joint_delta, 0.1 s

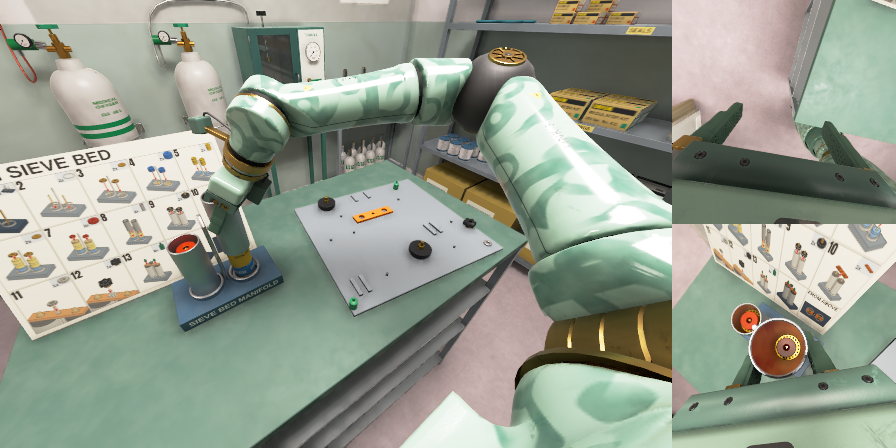R joints 122 36 -106 103 -101 62 4, 562 -76 185, 36 39 -85, 73 -68 0, 52. L joints 157 74 -128 110 154 -126 77, 409 407 232, 0 0 -100, 0 -100 0, 110. Torso joints 275. Base. Head -34 40. Camera 162 -48 460, 63 -43 -65, -56 -83 0

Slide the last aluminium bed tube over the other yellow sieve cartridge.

R473500470514469450538490 L501501500500501499501500 B500500500 E501500
